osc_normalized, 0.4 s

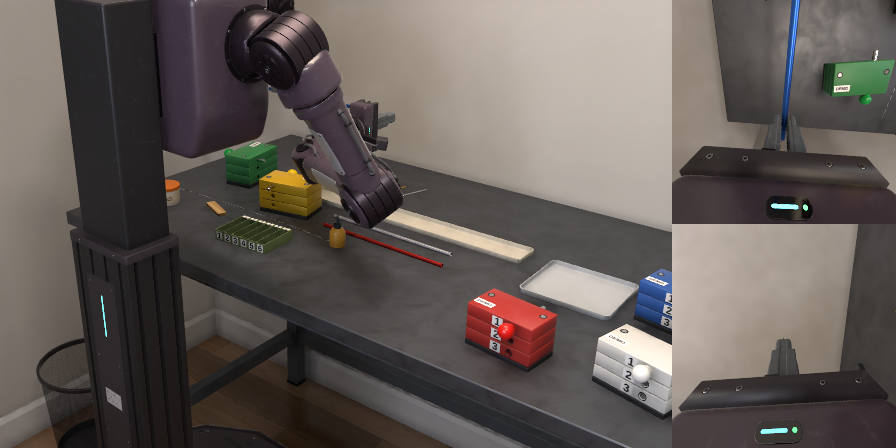R 609 -28 976, 100 2 0, 0 1 -100, 0. L 606 325 989, 0 0 -100, -100 -3 0, 7. Base. Camera -856 -1112 1502, 70 59 -40, 65 -76 1

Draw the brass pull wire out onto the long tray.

[0.009, -0.148, 0.004, -0.021, 0.069, 0.014, 1.00, 0.001, 0.002, -0.001, 0.000, 0.000, 0.000, 1.00, 0.000, 0.000, 0.000]
